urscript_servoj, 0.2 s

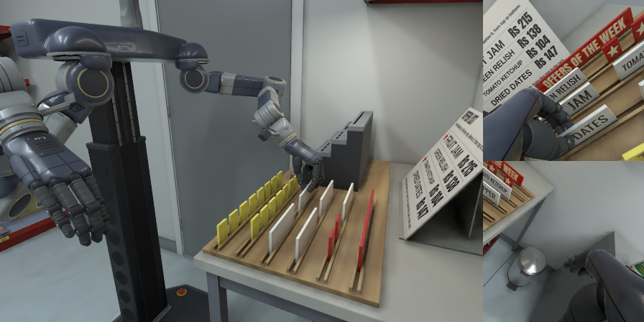R joints 105 45 -52 121 65 -101 -10, 320 -423 176, 0 0 -100, 100 0 0, 96, tips 15 -12 123, 21 106 124, 4 106 125, -13 107 122, -28 104 102. L joints 37 79 -104 100 35 -65 79, 535 108 67, 7 0 -100, -100 1 -7, 3, tips 15 -37 125, 24 -55 125, 6 -55 126, -10 -40 66, -21 -39 60. Torso joints 616. Base. Camera 729 -638 378, -46 84 -29, 88 47 -3
servoj([1.8312, 0.7832, -0.9148, 2.1162, 1.1335, -1.7663, -0.1815]) # right
rq_move(0) # right
set_thumb([0.015, -0.012, 0.123]) # right
set_index([0.021, 0.106, 0.124]) # right
set_middle([0.004, 0.106, 0.125]) # right
set_ring([-0.013, 0.107, 0.122]) # right
set_little([-0.028, 0.104, 0.102]) # right
servoj([0.6400, 1.3762, -1.8199, 1.7475, 0.6119, -1.1401, 1.3833]) # left
rq_move(247) # left
set_thumb([0.015, -0.037, 0.125]) # left
set_index([0.024, -0.055, 0.125]) # left
set_middle([0.006, -0.055, 0.126]) # left
set_ring([-0.010, -0.040, 0.066]) # left
set_little([-0.021, -0.039, 0.060]) # left
set_torso([0.616])
set_base([0.000, 0.000, 0.0000])

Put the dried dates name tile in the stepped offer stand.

servoj([1.8317, 0.7839, -0.9138, 2.1165, 1.1349, -1.7670, -0.1814]) # right
servoj([0.6421, 1.4162, -1.7872, 1.7698, 0.6615, -1.1639, 1.3681]) # left
rq_move(255) # left
set_thumb([0.016, -0.053, 0.120]) # left
set_index([0.023, -0.051, 0.123]) # left
set_middle([0.006, -0.047, 0.122]) # left
set_ring([-0.010, -0.040, 0.064]) # left
set_little([-0.021, -0.039, 0.057]) # left
set_base([0.000, 0.000, -0.0002])
